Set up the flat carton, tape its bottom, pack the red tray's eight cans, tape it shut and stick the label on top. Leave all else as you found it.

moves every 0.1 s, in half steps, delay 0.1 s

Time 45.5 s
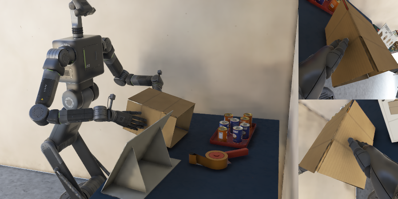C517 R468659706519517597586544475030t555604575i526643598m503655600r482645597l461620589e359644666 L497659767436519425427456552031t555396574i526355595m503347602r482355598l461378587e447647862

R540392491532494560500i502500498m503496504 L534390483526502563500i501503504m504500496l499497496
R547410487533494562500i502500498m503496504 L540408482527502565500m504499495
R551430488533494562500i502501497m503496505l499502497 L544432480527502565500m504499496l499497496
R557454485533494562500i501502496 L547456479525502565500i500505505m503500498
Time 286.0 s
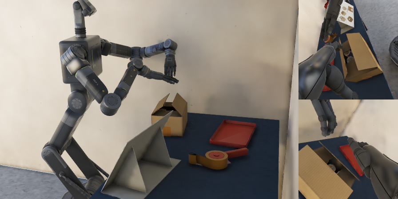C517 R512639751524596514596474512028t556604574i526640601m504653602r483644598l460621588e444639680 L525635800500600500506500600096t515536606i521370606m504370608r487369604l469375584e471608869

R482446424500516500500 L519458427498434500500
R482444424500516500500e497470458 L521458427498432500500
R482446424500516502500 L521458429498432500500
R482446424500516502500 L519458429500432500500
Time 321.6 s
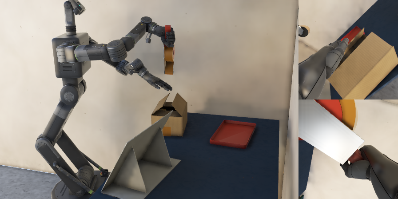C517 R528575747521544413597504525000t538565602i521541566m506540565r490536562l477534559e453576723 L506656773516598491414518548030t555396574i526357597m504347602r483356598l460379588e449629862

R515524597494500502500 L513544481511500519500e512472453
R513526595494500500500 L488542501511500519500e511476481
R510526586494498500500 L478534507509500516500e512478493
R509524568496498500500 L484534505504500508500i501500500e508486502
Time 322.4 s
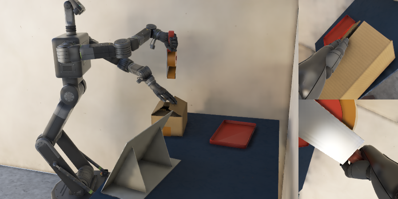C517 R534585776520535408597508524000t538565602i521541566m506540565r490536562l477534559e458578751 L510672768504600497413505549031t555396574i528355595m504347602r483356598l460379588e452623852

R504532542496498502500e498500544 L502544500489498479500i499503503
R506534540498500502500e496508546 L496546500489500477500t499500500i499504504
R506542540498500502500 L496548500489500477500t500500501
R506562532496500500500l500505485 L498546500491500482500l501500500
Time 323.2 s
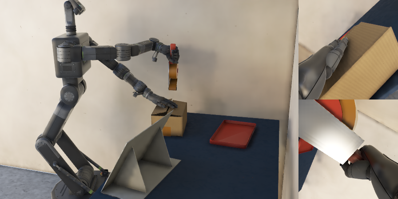C517 R537609789519528406597512523000t538565602i521541566m505540565r490536562l477534559e456588767 L513685766530594483419534547029t554395574i527356596m504346601r482355597l460378586e444636856

R498542500500500500500 Lm500501502
Lt503502502m501502503
Rm500506492 Ll500499497
Ri500504488 L496512502m501501501l500499497
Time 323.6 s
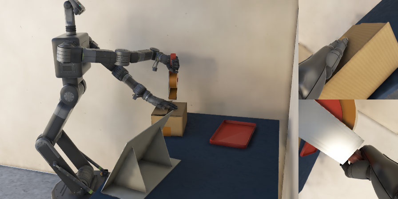C517 R537621790520526405596513523000t538565602i521541566m505540565r490536562l477534559e455595770 L513688766531593481419537546029t554395574i527356597m504345600r482354596l460378586e442637855

Lt503503502l500498496
Rm501506492 Lm501502502r500501502l500498495
R498496496r499505488 Lt504503502m501503503l500497495
R500496496 Lm501504504
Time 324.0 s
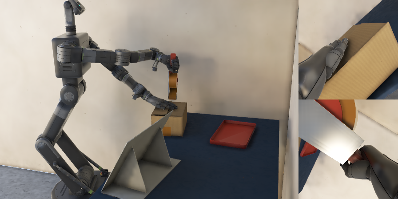C517 R537621790520526405596513524000t538565602i520541566m506540565r490536562l477534559e455595770 L513688766532593481419537546030t554396574i527356596m504345600r482354596l460376584e442638855

R500496496 Lt505503502l500501501
Ri501504487 Li498503504m500504505l500502503
Ll500502503
Li498503503
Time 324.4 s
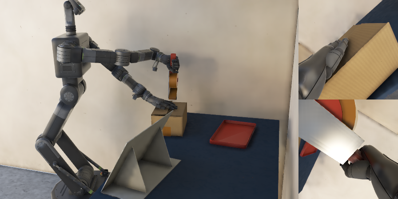C517 R537621789520526405596513524000t538565602i520541566m506540565r490536562l477534559e455595769 L513688766532593481419537546030t554396574i527356597m504346601r482354597l460377584e442638855

R498496498
R498504498 Lm500505505
R496548492r500505488 Li498503503
R493594486m500506492 Lr499502501
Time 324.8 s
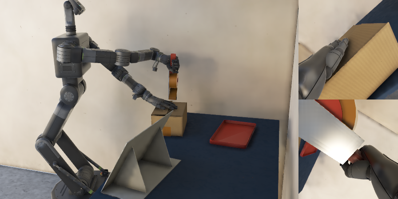C517 R537622789520526405596512523000t538565602i520541566m506540565r490536562l477534559e455595769 L513688766532593481419537546030t555396575i527357597m504346601r482354597l460377585e442638855

R491590478 Lm500505506
R493550472502498500500 Lr499501499
R492514468 Lr500502501
R490502464 Lr500503502
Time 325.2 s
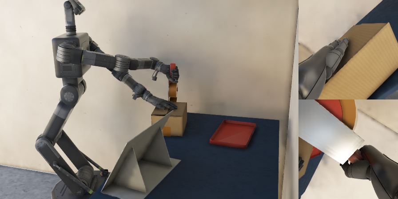C517 R536637785520526405596513524000t538565601i520541566m506540565r490536562l477534559e454603767 L513688766532593481419537546030t555396574i527357597m504346601r482355596l460377585e442638855

R493484476i501504487
R495472484
R498464490m499506493 Lm501506506r500501502
R500462492 Lr500502503
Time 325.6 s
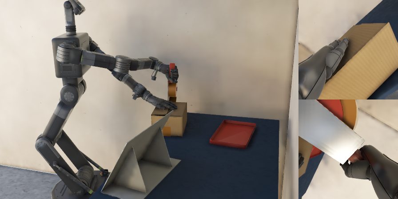C517 R535634782521528406596512524000t538566601i521541566m506540565r490536562l478534559e455603760 L513688766532593481419537546030t555396574i527357597m504346601r482356596l460377585e442638855

R500462492 Lt504503501
R498462490500500500500 Lm500506507r500503504
R495466486502500500500t496507496 Lt505503501r500502502
R495468480504500500500 Lt502501501i497503503r500502503
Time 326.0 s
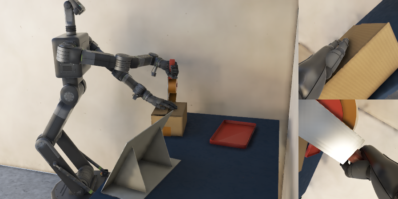C517 R535628781520529406596511524000t538566601i521541566m505540565r490536562l478534559e456600758 L513688766532593481419537546030t555397574i527357597m504346601r482356597l460377585e442638855

R495476474506500500500m500506492e507484470 Lt505502501r500503503
R495482470508500500500 Lt499500501
R494492466508500500500 Lt501501501i498503503
R492496466508500500500 Lt500500501i498503504r501502504
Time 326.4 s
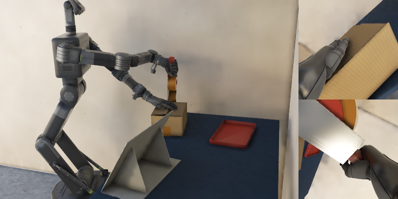C517 R534625777521534408597508525000t538566601i521541566m505540565r490536562l478534559e457597752 L513687766532593481419537546029t554396574i526357597m504346602r482356598l460377585e442638855

R492496464506500500500 Lt499500502r501502503
R492496462506500500500i501504488 Li498502503m501506506r501501502
R492500456506500500500m500506492 Lt496500502
R492504450504500502500t496506497 Lt497500501i499502502
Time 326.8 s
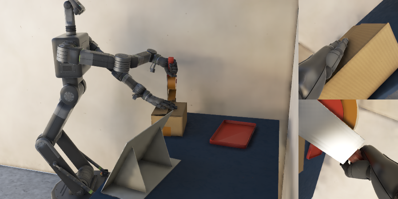C517 R533625772521541411597504525000t538566601i521542565m505540565r490536562l478534559e457598744 L513687766532593481420538546029t554396575i526357598m504347602r482356599l460377585e442638855

R490508450502500502500 Lt499500500i499501502r501501501
R490510452504500500500 Lt503500499i499501501r501501500
R492508460506500500500 Lt504500499
R492508460506500500500 Li499503503
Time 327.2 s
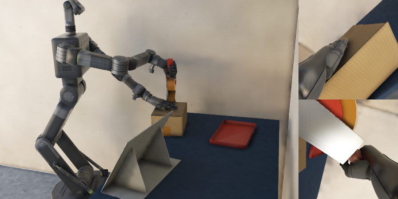C517 R531626763522546414597502525000t539566601i521542566m505540565r490536562l478534559e455599735 L513688766533593481419538546030t554396575i526356597m504346601r482355598l460377585e442638855

R492508462508500500500e488502457 Li499502502
R492508462508500498500e488500459 Lt501500500m501507507r501501500
R492506468506500498500m501506492l499505485 L498508502i499502502r501501499
R493504478 L498506502t501500500
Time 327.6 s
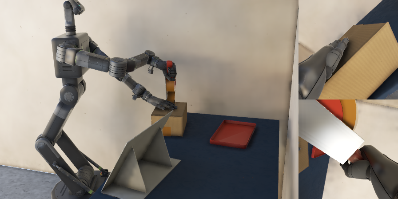C517 R530628756522551417597500525000t539566601i521542566m505540565r490536562l478534559e452600726 L513688766533593481419538546030t556396574i526356597m504346601r482355598l460377585e442638855

R495502488500500500500 L498500504t501500500r501500499
R498500496500500500500 L496496504m502507508r501501499
R498500498m500506492 L496494504m502507508r500501501
L498492502t499500500i500502502r499501502
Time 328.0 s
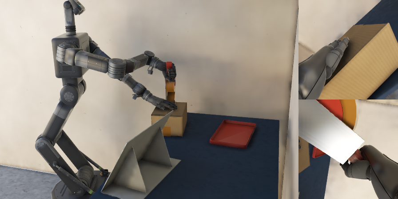C517 R529628754522553418597499525000t539566601i521542566m506540565r490536562l477534559e451601722 L513687766531593482419536546029t557396574i526357597m505347602r483356597l460377585e442637855

R498500500t495506497 L498490502r499501503
R498500498498500500500 L496488502i500499500r500500501
Rl500505485 L496486502i500498498m500505505r500499499
R496500498500500500500 L494486502
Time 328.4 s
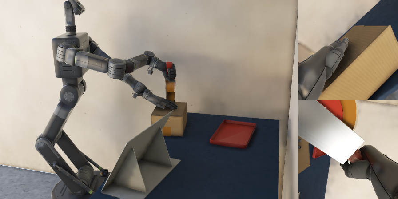C517 R529629753522554418597499526000t538565601i521542566m506540565r490536562l477534559e451601722 L513685766530594483418535546028t556396574i526357598m505350606r482356598l460377585e443637856

R496500498 L488486507502502502500
Rm499506492 L483488511504504504500i500501500m499500499
Rt496505497 L479488513504506506500i500501500m499496496
R498500500498500500500 L475490513504506508500i501497496m499494494e511488523
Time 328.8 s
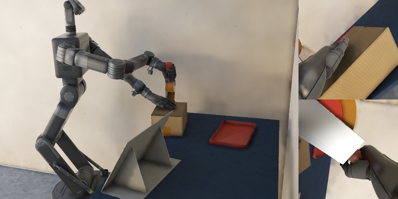C517 R529629753522554419597498525000t538565601i521542566m505540565r490536562l478534559e451601721 L510683767528595484419532548025t556396574i526361602m505352608r482355597l460377585e444636858

R498500498 L475490513504506506500i501495494
R498500498500500500500 L475492513504506506500m500498497
R498500498 L475492513502506506500
Rm500506492 L475490513504506506500i500501500
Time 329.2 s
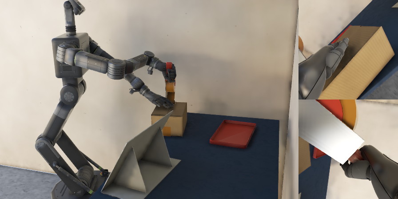C517 R529629752522555419597498525000t538565601i521541566m505540565r490536562l478534559e450601721 L505682770523596486419527552028t556396574i526359600m504347602r482355597l460377585e445634863

R496500498 L475492515504506508500i500497496
Ri501504487 L475492513504506508500
R498500498500500500500 L475492515504506506500
R498500498 L475490513504506506500
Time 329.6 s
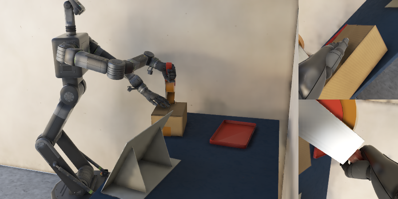C517 R529629752522555420597498525000t538565601i521541566m505540565r490536562l478534559e450601720 L501681773518598488420522556028t556396574i526359601m504347602r482355597l460377585e446633867

R498500498 L475492515504506506500i500501500
L475492513504506506500i501497497
R498500498 L475492513504506506500
R498500498500500500500m501506492 L477492513504506506500
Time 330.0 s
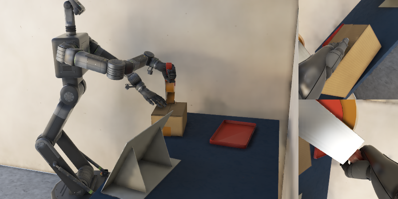C517 R529630752522556420597497525000t538565601i521541566m505540565r490536562l478534559e450602720 L495680775514598490422518560028t556396574i526359601m504347602r482355597l460377585e446632870

L483496511502504506500i500500499
R498500498 L488500507502502504500i500500499
Ri500504487 L494506504i500500499e504494502
Rm500506492 L496508504502500502500i500497496
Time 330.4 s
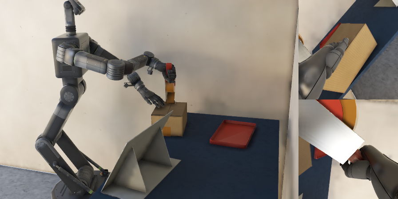C517 R529630751522557421597497525000t538565601i521541566m506540565r490536562l478534559e450602719 L492680777511599491423514562028t556396574i527360601m504347602r482355597l460377585e447631873

R498498500 L498508504
R498498498498500498500 L498508504
L496508502500500502500i500497496
R496500498500500500500 L496508504i500497496m500501502
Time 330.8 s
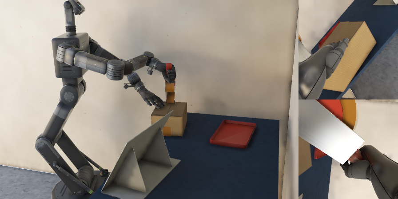C517 R529630751523557421597496525000t538565601i520542566m506540565r490536562l478534559e449602719 L492681777510599492423513563029t556396574i527359600m504346601r482355597l460377585e447631873

L496510504502500502500i500497496m500501502
R498500498 L496512504i501498496
R498500496i501503487 L496514504504500504500i500498496
R498502490500500500500 L496514504
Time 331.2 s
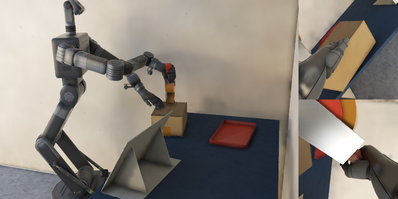C517 R529630751523557421597496525000t538565601i520542566m506540565r490536562l478534559e449602718 L492682778511599491423514563031t556396574i527357597m504344599r482355597l460377585e446632873

R493506470506500500500m499506492 L496514504i500499497
R489510448510500498500 Li501500497m500504505r500501502
R487512437512500497500 Li500503500m500506507
R487512437512500497500e465502444 Li500500498m500507508
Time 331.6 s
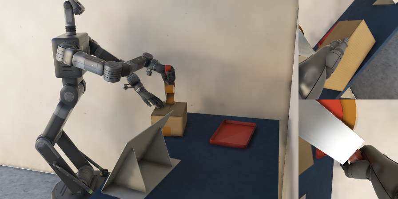C517 R527632744524561424597494525000t538565601i520541566m505540565r490536562l478534559e446603713 L492683778511599491423514563032t556396574i527355594m504343597r482353595l460377585e446632873

R487514437512500497500m500506492e463498444 Li500500499m500508509r500501501
R487514439512500497500
R487514439510500498500 Li500500501m500508509
R487514437510500498500 Li500499501m500509510r500502502
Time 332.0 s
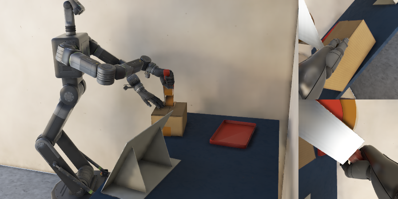C517 R525635732525567430596490524000t538565601i520541566m505540565r490536562l478534559e439604702 L492683778511599491423514563032t556396574i527356593m504343598r482353596l460377585e446632873

R485514435512500497500 Li500500502r500503503
R485516433512500497500 Li500502503m500509511r500503504
R485516433512500497500t496506497 Lm500510511r500503504
R485518431512500497500 Lm501511512
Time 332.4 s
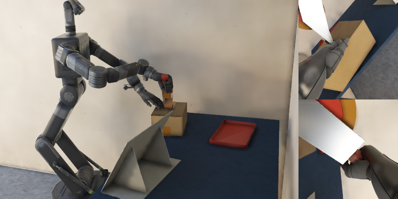C517 R522639719526573436596486523000t538565601i520541566m505540565r490536562l478534559e429605692 L492683778512599491423515563032t556396574i527355595m504344599r482354597l460377585e446632873

R485518431512500497500e450490458 Li500501502m501511512r500502502
R487516435510500498500m501506492e454488464 Li500501502m501511512
R490510456506500500500 L496512504m501512512
Li500502502m501511512r501503502
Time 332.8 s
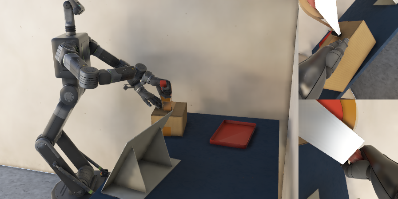C517 R520643706527578443596482521000t538565601i520541566m506540565r490536562l478534559e420603684 L492682778512599491423515563031t556396574i527356597m504345600r482355597l460377585e446632873

Li500503503m501512512
Rm500506492 Li500502502m501512512
Li500501500r501503503
Lm501512512
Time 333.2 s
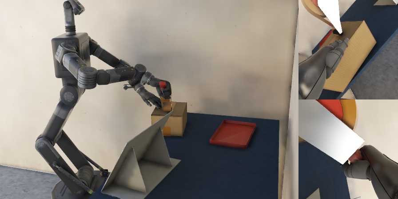C517 R520643705527578444596482522000t538565601i520541566m506540565r490536562l478534559e418603683 L492682777512599491423515563030t556396574i527357597m504346601r482356598l460377585e446632873

Lm501513512
R500500506
Li500500501r500502503
Li500499500m501513513
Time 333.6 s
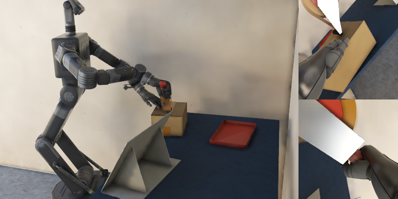C517 R520643705527578444596482522000t538565601i520541566m506540565r490536562l478534559e418603683 L492682777512599491423515563030t556396574i527357597m504346601r483357598l460377585e446632873

Li500500501
Lm501514514r500501502
Rm499506492 Li500500499
R498502490500500498500 Li500501500r500501501
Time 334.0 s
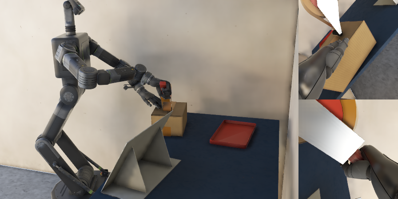C517 R520643705527578444596482521000t538565601i520541566m506540565r490536562l478534559e418603683 L492682777512599491423515563030t556396574i527357597m504346601r482356598l460377585e446632873

R492510464504500498500 Li500500499r500500501
R487514439508500498500
R484518427512500497500m500506492
R485516431510500498500 Li500500501r501500500
